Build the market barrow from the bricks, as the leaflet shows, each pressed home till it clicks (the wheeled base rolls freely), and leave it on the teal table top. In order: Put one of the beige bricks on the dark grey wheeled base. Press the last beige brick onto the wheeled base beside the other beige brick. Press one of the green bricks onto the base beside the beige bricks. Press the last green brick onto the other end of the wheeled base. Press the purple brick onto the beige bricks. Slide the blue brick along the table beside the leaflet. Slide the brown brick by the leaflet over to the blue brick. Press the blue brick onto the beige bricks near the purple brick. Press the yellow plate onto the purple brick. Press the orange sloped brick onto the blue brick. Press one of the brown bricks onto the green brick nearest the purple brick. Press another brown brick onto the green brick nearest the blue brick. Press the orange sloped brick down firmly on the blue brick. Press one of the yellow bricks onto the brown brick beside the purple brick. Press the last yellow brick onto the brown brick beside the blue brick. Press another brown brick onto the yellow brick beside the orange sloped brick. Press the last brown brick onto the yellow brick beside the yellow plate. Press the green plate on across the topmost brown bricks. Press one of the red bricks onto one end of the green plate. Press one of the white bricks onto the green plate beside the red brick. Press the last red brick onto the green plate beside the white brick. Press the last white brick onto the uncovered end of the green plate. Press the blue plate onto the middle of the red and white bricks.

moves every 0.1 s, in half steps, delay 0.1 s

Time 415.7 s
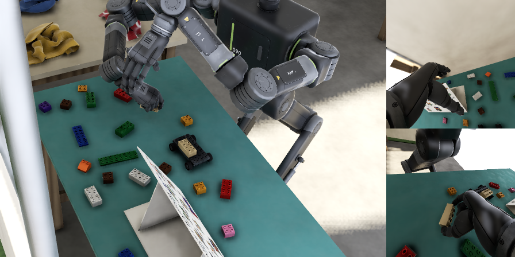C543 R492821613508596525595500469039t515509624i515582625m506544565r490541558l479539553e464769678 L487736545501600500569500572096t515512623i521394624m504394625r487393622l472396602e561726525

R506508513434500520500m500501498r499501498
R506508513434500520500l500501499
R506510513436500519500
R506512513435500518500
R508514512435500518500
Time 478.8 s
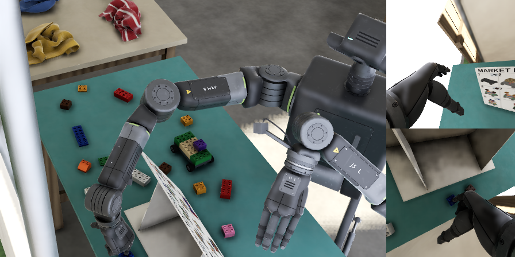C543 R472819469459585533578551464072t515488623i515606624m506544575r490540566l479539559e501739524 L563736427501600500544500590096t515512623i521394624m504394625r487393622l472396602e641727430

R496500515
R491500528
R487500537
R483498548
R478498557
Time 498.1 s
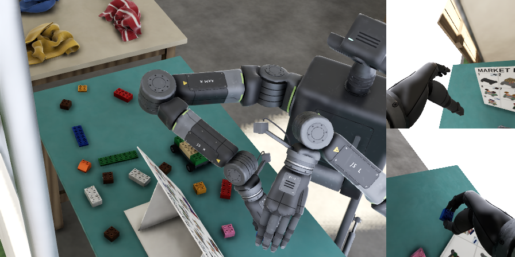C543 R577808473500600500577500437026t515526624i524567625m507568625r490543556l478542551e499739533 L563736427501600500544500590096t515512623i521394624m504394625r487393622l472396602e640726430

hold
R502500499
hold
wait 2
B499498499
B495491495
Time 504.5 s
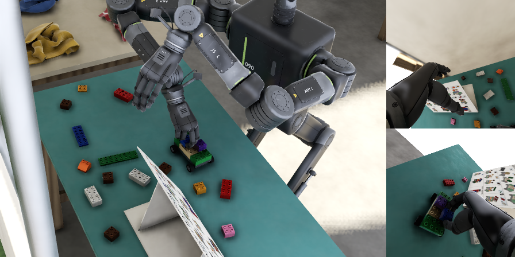C543 R524815567500600500555500416026t516526624i524567625m507567625r490543556l478542551e466743646 L496736528501600500569500572096t515512623i521394624m504394625r487393622l472396602e570726508

R503500501
R503504501
R503508501
R504506500
hold
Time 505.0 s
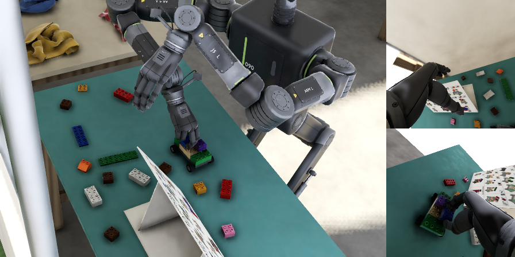C543 R524816567500600500555500417026t516526624i524567625m507567625r490543556l478542551e466744646 L496736528501600500569500572096t515512623i521394624m504394625r487393622l472396602e570726508

R502502499
R499502498
R500504500
R501508502
R502512504
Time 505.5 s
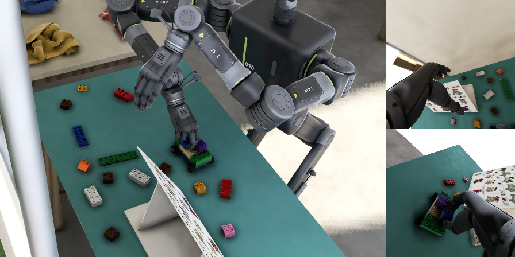C543 R524816566500600500555500417026t516526624i524567625m507567625r490543556l478542551e466744646 L496736528501600500569500572096t515512623i521394624m504394625r487393622l472396602e570726508

R502516504
hold
hold
hold
hold
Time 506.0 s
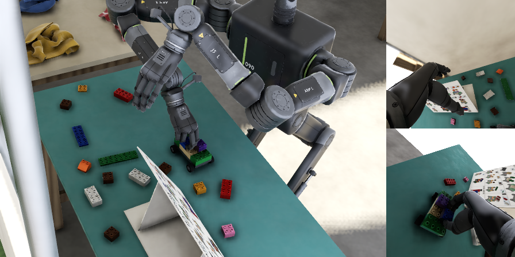C543 R524818567500600499555499417026t516526624i524567625m507567624r490543556l478542551e466745646 L496736528501600500569500572096t515512623i521394624m504394625r487393622l472396602e570726508

R500514504t502528490i498487496m499488496
R500518504t502530489i498486495m499487495
Ri498485496
Rt502523493i498489497m500490497
R501506502t501508498i499496499m500496499e499494494
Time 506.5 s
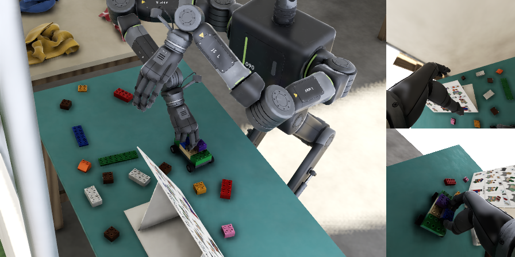C543 R524818567500600499555499417025t515527624i524567625m506567624r490543556l478542551e466745646 L496736528500600500569500572096t515512623i521394624m504394625r487393622l472396602e570726508

R502498499t500499500i500501500m500500501e499492494
R502498499t500499500m500501500
R502498499t500499500i500502500m500502500
Rt500499500i500502500m500502500
R503492501t500495500i500506500m500506500r500499501l500499501
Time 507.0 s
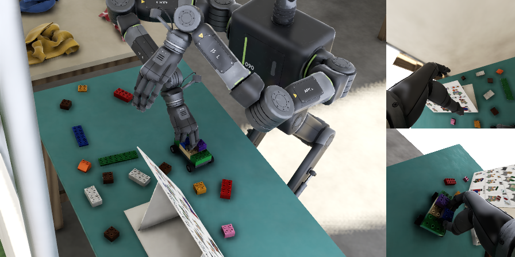C543 R524818567500600500555500417031t516524624i524569625m506569624r490543556l478542551e466744645 L496736528501600500569500572096t515512623i521394624m504394625r487393622l472396602e570726508

R504476500t500494500i500506500m500507500r500499502l500500503
R504460500r500498506l500499504
R504466500r500499504l501498506
Rr500499507
Ri500501500m500500501l500500502
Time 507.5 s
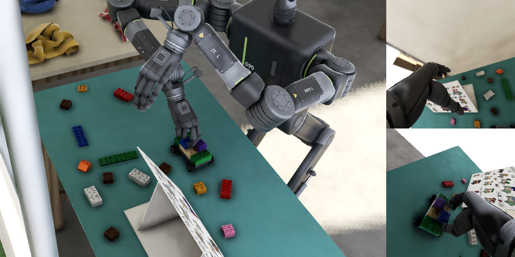C543 R524812567500600500555500417043t515518624i524576625m506576625r490541561l478540557e466741646 L496736528501600500569500572096t515512623i521394624m504394625r487393622l472396602e570726508

Rr500499503l500500502
Rr500500501
Rt499499501i499502501m500499500r500500501
Rt499493501i498509502m499490495
Rt499483501i495518501m498475479
Rt500476499i493521499m499470460
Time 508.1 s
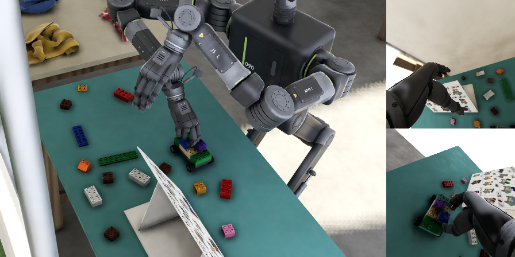C543 R524812567500600500555500417046t515515625i523580626m506573624r490540566l478540559e466741646 L496736528501600500569500572096t515512623i521394624m504394625r487393622l472396602e570726508

Rt501478498i494519497m501482462
Ri496511497m501494474l501499500
hold
Rm501499494
hold
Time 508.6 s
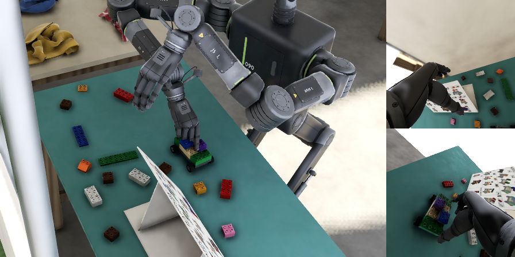C543 R524812567500600500555500417071t515488623i515604624m506544577r490540566l479539560e466741646 L496736528501600500569500572096t515512623i521394624m504394625r487393622l472396602e570726508

hold
hold
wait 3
R480502518500514500500t500508502i500497501
R456504537500528500500t500513502i500491501
R434508556500542500500t500514500i500488501
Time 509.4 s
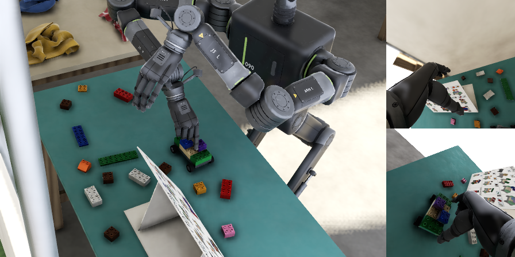C543 R524812567500600500555500416070t515488623i515603625m507544574r490540566l479539559e466742648 L496736528501600500569500572096t515512623i521394624m504394625r487393622l472396602e570726508

R422510568500550500500t500510496i500490496
R417512573500554500500t500508491i500491490
R416510571501554502500t500511484i500490484
R416510569501554502500i501491486
R416512571501554502500i500497492
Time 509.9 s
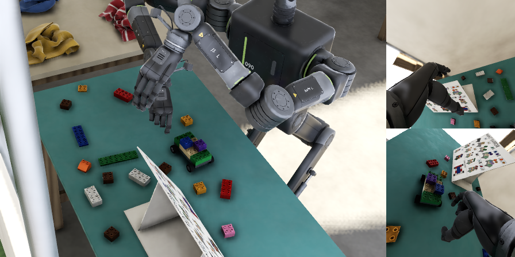C543 R503815584500600500514500401038t516510616i515582616m507544574r490540566l479539559e475744678 L496736529501600500569500572096t515512623i521394624m504394625r487393622l472396602e570726508

R416512571501552502500t499502498i499500500
R416512571500552500500t500508498i500494499m500500498r500500498l500501499
R416510569500554500500t500502500i500498499m499500500r500500499l500501500
R416510571501554502500t500507499i501493497m500500499r500500498l500500499e552500553
R415510572501554502500t500498500i500502500m500500501r500500501l500500501e546502545
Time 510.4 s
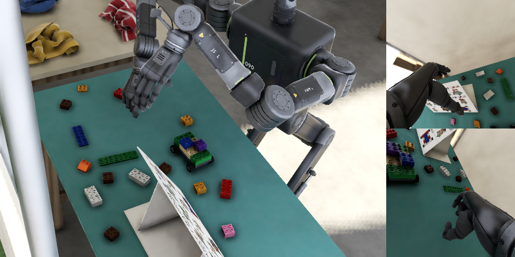C543 R484818600500600499472499404026t516519607i516575608m507544573r490540565l479539559e489743699 L496736528501600500569500572096t515512623i521394624m504394625r487393622l472396602e570726508

R415512572500554500500e540504536
R414510570500554500500l500500501e532502525
R416512571503554501500e523504520
R416512571503554501500e518506514
R414510570501554502500
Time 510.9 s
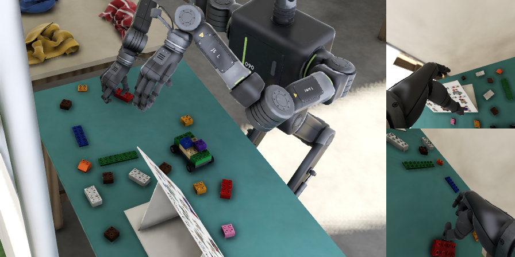C543 R460822620500600500428500430027t516518607i516576608m506544574r490540566l478539560e499744707 L496736529501600500569500572096t515512623i521394624m504394625r487393622l472396602e570727508

R416510571501552502500
R416508569501552502500
R421510567500550500500
R426510562500548500500
R440506551501540502500
